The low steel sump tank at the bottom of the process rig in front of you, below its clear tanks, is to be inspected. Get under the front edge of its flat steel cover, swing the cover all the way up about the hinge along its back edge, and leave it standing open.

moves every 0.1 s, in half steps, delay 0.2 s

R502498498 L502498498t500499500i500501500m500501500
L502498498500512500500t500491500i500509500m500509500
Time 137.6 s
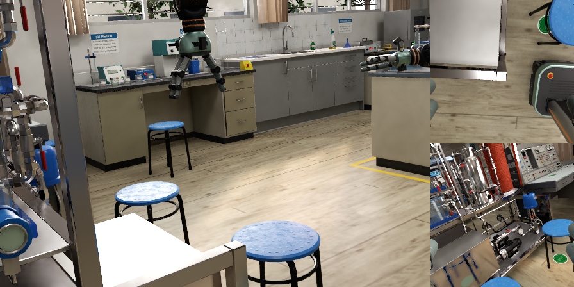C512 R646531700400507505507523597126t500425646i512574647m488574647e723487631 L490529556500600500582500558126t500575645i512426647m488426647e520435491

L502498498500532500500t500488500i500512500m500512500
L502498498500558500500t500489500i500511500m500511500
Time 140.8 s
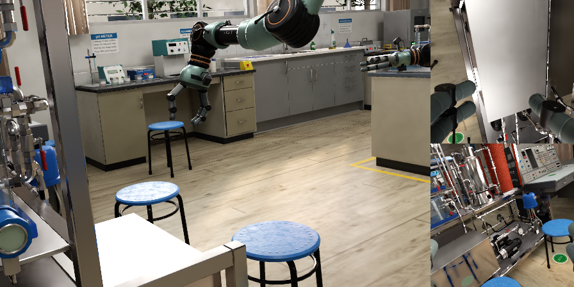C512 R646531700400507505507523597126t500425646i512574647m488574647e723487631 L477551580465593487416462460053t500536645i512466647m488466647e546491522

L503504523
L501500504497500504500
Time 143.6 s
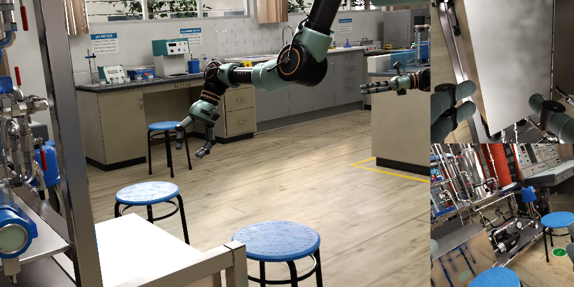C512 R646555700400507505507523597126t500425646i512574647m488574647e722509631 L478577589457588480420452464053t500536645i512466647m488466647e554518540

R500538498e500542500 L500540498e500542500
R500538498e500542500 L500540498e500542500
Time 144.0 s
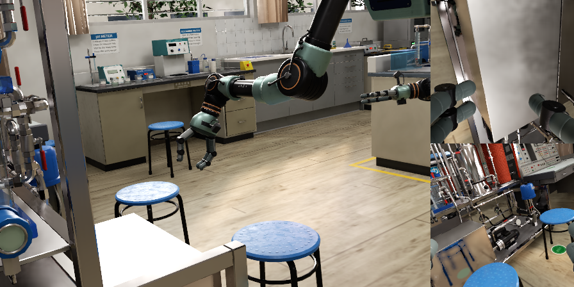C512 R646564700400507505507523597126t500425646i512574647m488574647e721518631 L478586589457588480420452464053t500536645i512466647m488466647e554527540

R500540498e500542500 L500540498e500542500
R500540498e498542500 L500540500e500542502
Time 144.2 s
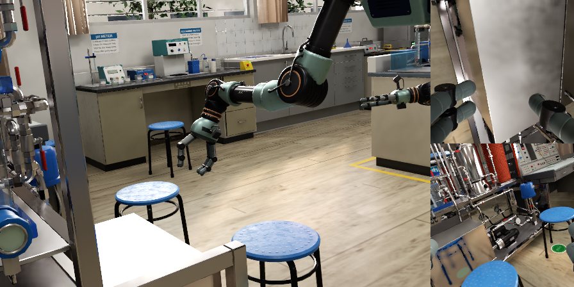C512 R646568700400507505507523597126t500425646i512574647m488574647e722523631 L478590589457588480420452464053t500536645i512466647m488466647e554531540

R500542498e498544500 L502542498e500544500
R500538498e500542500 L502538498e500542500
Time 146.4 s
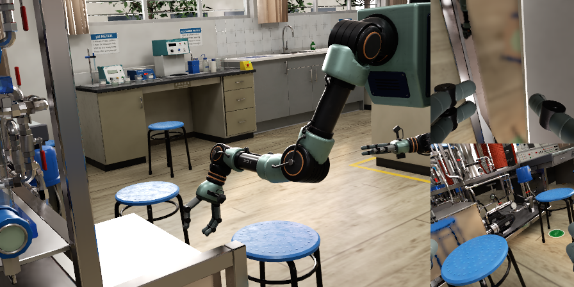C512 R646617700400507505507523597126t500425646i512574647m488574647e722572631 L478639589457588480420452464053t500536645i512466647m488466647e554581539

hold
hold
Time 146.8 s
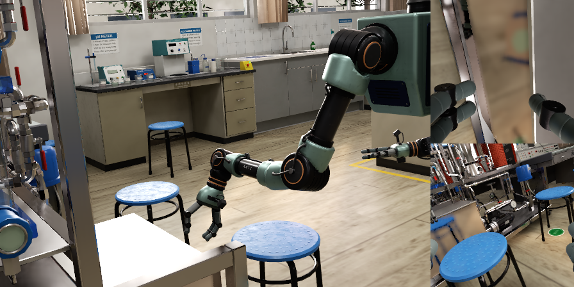C512 R646620700400507505507523597126t500425646i512574647m488574647e723576631 L478642589457588480420452464053t500536645i512466647m488466647e554585539

L498500498497498506500
L497502496494496513500
L497504492491494523500
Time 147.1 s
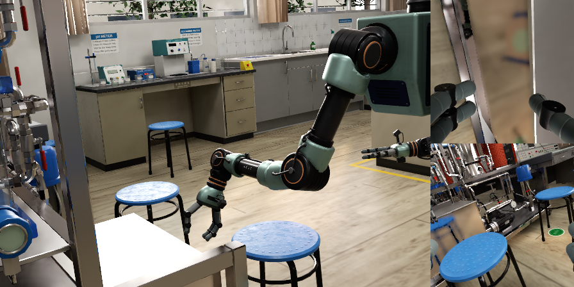C512 R646620700400507505507523597126t500425646i512574647m488574647e723576631 L478642589457588480420452464053t500536645i512466647m488466647e554585539

L495504489488492527500
L493504489486492530500
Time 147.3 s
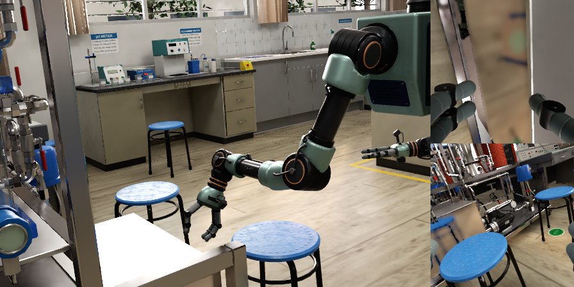C512 R646620700400507505507523597126t500425646i512574647m488574647e723576631 L478642589453586478423448464053t500536645i512466647m488466647e555585540

L491504489484492530500
L491504491484490530500
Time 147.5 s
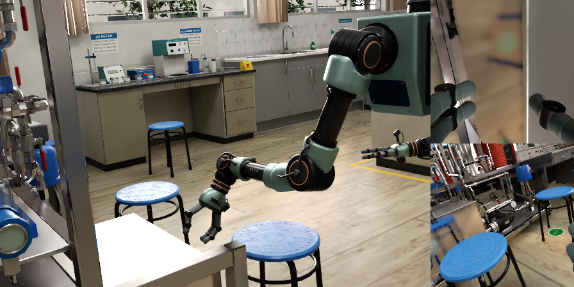C512 R646620700400507505507523597126t500425646i512574647m488574647e723576631 L477643587446580473429439464053t500536645i512466647m488466647e558586542

L491502491484490530500
L489502488482492528500
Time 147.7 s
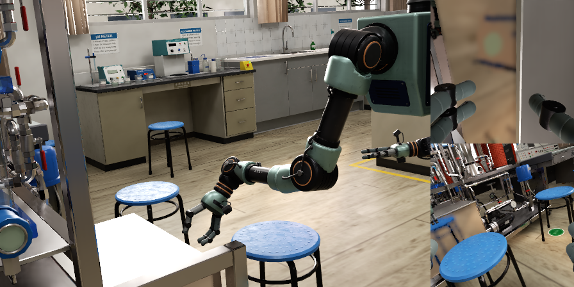C512 R646620700400507505507523597126t500425646i512574647m488574647e723576631 L476643586438571467437430466053t500536645i512466647m488466647e561587545

L489504488482492528500
L487504488482490530500
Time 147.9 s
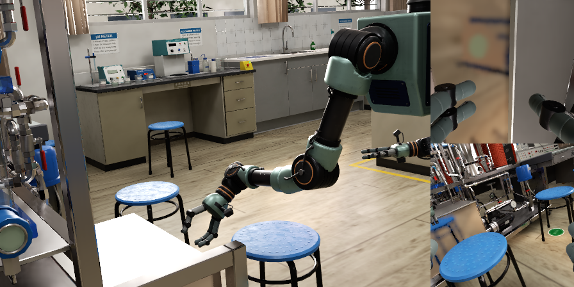C512 R646620700400507505507523597126t500425646i512574647m488574647e723576631 L474643585433562460447422468053t500536645i512466647m488466647e562587548

L487504488484492526500
L482502485487494518500
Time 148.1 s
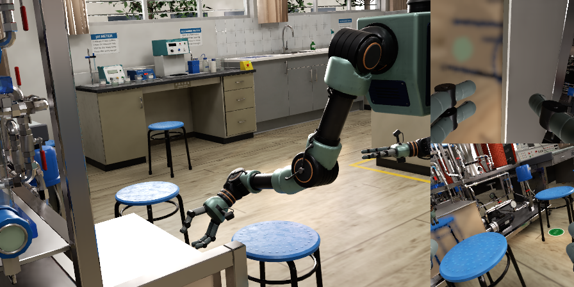C512 R647620700400507505507523597126t500425646i512574647m488574647e723576631 L473643584428552454456415472053t500536645i512466647m488466647e563586552

L476500483492498511500
L475496478
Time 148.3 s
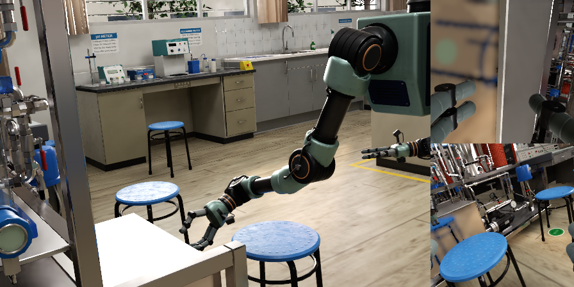C512 R647620700400507505507523597126t500425646i512574647m488574647e723576631 L472643583425542449466409476053t500536645i512466647m488466647e561585557

L476494481
L485486488
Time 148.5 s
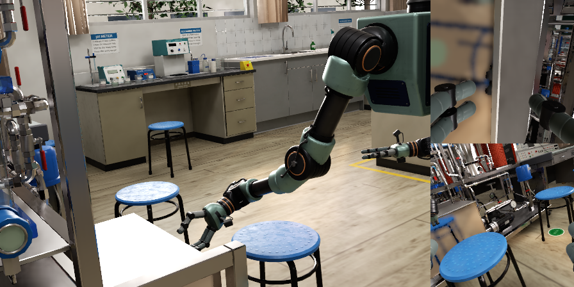C512 R647620700400507505507523597126t500425646i512574647m488574647e723576631 L469644581424537447470407479053t500536645i512466647m488466647e559583559

L495476495
L495472493
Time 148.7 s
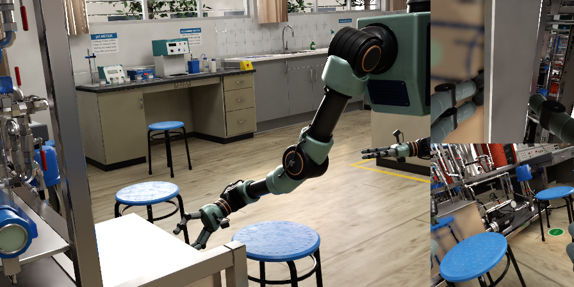C512 R646620700400507505507523597126t500425646i512574647m488574647e723576631 L467643579423536447471407479053t500536645i512466646m488466647e557583558

L495468493
L493460491i500504499m500504499
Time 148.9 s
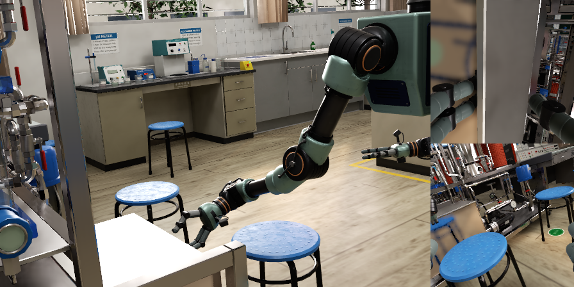C512 R647620700400507505507523597126t500425646i512574647m488574647e723576631 L466641579424537447470407479055t500536645i512464647m488464647e558584557

L491450491i500508499m500508499
L487438488i500511499m500511499
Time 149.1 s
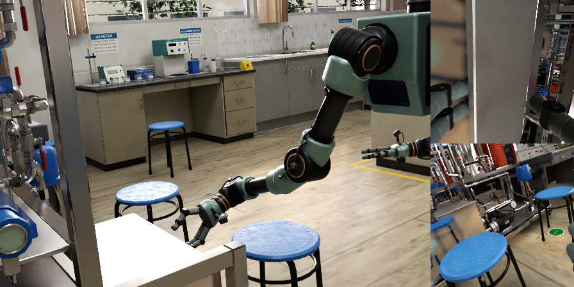C512 R646620700400507505507523597126t500425646i512574647m488574647e723576631 L466639579424537447470407479059t500536645i512459647m488459647e559584555

L484430486i500514499m500513499
L480418485497498504500i500515499m500515499
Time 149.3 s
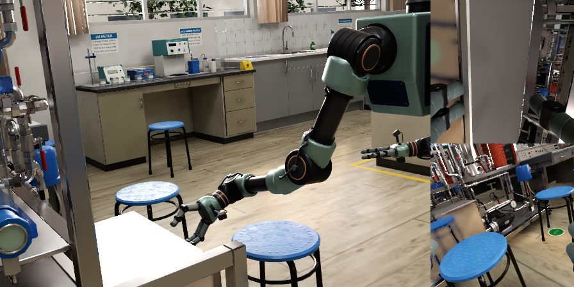C512 R646620700400507505507523597126t500425646i512574647m488574647e723576631 L466635578424537447470407479062t500536645i512457647m488457647e559585553

L474408482i500517498m500516498
R500498500 L470400480499496504500i500517498m500517498
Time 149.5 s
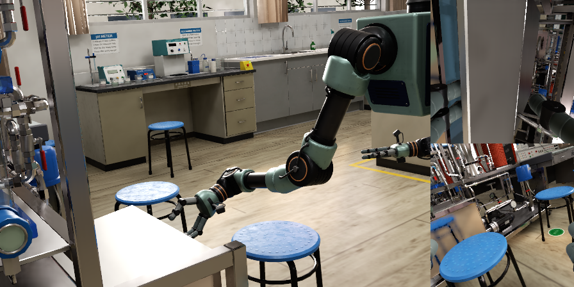C512 R646620700400507505507523597126t500425646i512574647m488574647e723576631 L465629577424537447469407479061t500536645i512457647m488457647e559586550

L467396475499496504500i500516498m500516498
R500498498 L463392473497496504500i500515498m500515498
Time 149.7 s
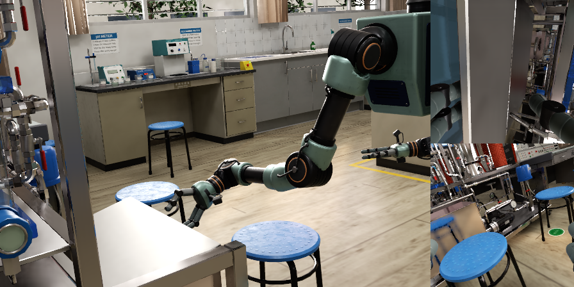C512 R646620700400507505507523597126t500425646i512574647m488574647e723575631 L463621576424537446470407479058t500536645i512460647m488460647e557586547

L460394470497496504500
L452396465497496504500i500511499m500511499
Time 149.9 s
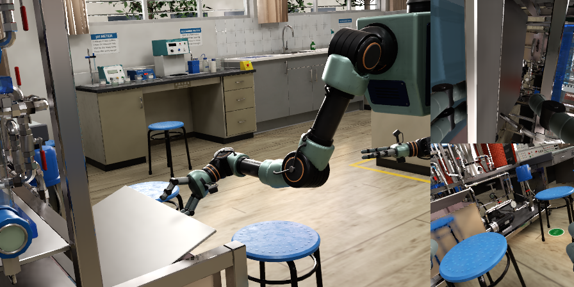C512 R646620700400507505507523597126t500425646i512574647m488574647e723576631 L460611574425537445471407478054t500536645i512465646m488464646e554585545

L450402463497496504500
L445404458497496506500i500508499m500508499
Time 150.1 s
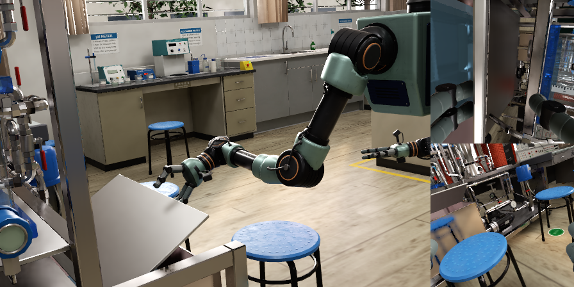C512 R646620700400507505507523597126t500425646i512574647m488574647e723576631 L456601571425536444471407478051t500536645i512468646m488468646e550583542

L441410456497498506500i500506499m500507499
L436412453497500506500i500505499m500506499
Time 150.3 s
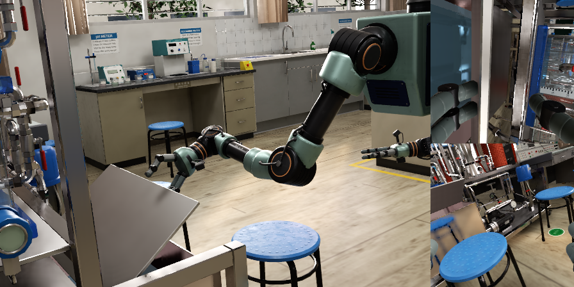C512 R646620700400507505507523597126t500425646i512574647m488574647e723576631 L451592568426535443472406478049t500536645i512470646m488469646e544580540

L434420451497502504500i500504500m500505500
L428426448497504504500i500503500m500504500
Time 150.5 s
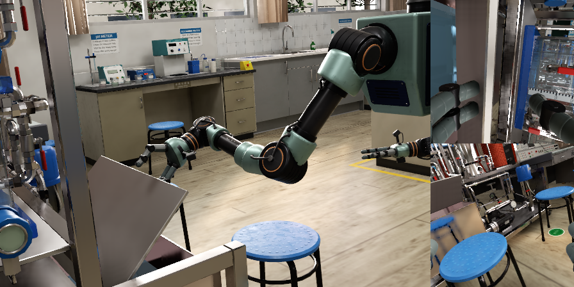C512 R646620700400507505507523597126t500425646i512574647m488574647e723576631 L446583564426534442473406479049t500536645i512470646m488470646e539576537

L429434446497504504500i500503500m500504500
L427440446497504504500i500502500m500503500
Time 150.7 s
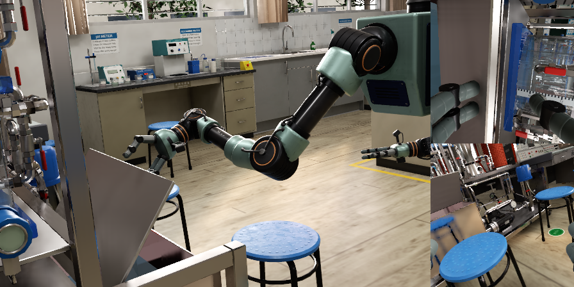C512 R646620700400507505507523597126t500425646i512574647m488574647e723576631 L439576559425533442474406480049t500536645i512470646m488469646e533572533

L425448443497504504500
L429456446i500502499m500503499
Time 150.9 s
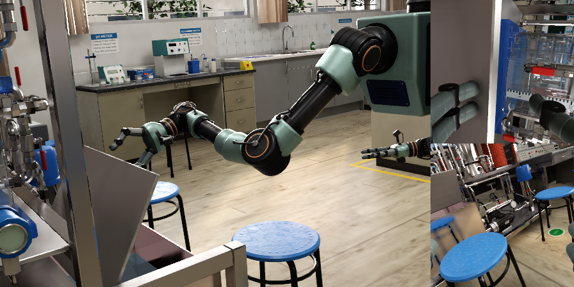C512 R646620700400507505507523597126t500425646i512574647m488574647e723576631 L431569554424532443474405481050t500536645i512469647m488469646e528566529

L434464451499504504500i500501499
L440472454m500502499
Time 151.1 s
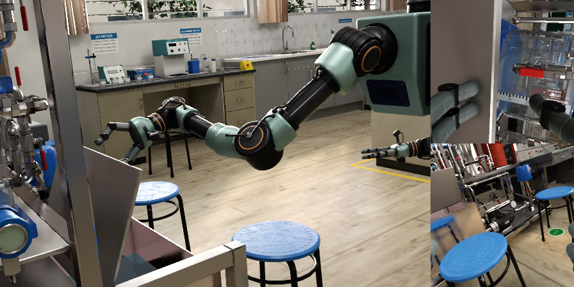C512 R646620700400507505507523597126t500425646i512574647m488574647e723576631 L424564549423531444475405482050t500536645i512468647m488468647e524561526

L447480459i500500499m500502500
L456488466m500501500
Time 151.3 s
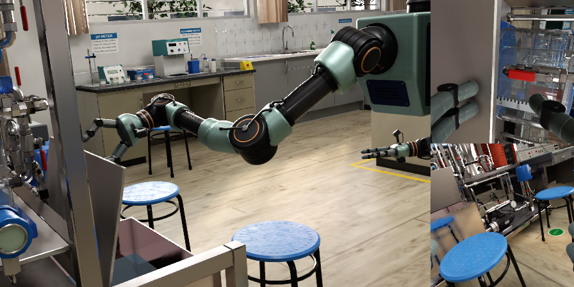C512 R646620700400507505507523597126t500425646i512574647m488574647e723576631 L416561544422530445476405482050t500536645i512468646m488468646e521557524

L464490471498502500500i500499500
L471494476i500498501m500501500
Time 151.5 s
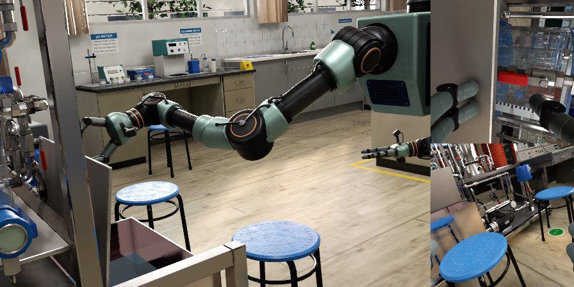C512 R646620700400507505507523597126t500425646i512574647m488574647e723576631 L411559539422530445476405482051t500536645i512468646m488468646e519554524

L476494481i500497501
L485496488m500500501
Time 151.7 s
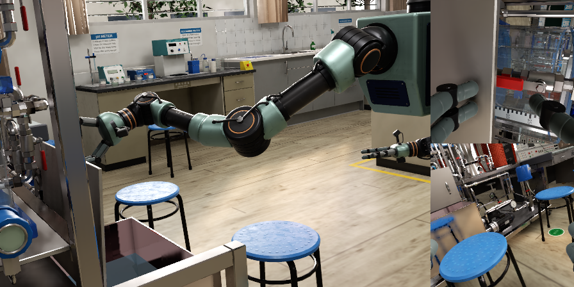C512 R646620700400507505507523597126t500425646i512574647m488574647e723576631 L407558537422530445476405483051t500536645i512468646m488468646e518552524

Lm500500501
hold
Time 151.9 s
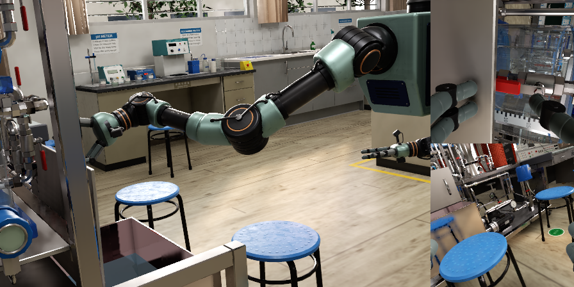C512 R646620700400507505507523597126t500425646i512574647m488574647e723576631 L404558535422530445475405483052t500536645i512467646m488467646e517551525

hold
L506508503t500504500i500496500m500496500
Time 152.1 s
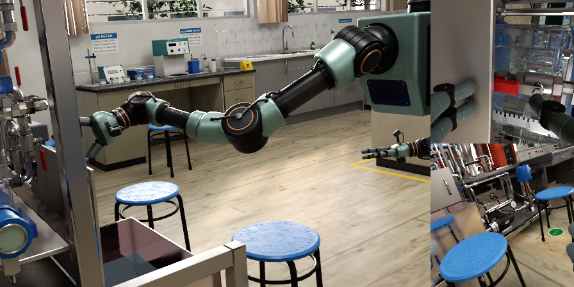C512 R647620700400507505507523597126t500425646i512574647m488574647e723576631 L404557535422530446475405483053t500536645i512465646m488466646e517551525

L520514513t500513500i500486500m500486500
L543524528t500521500i500478500m500477500
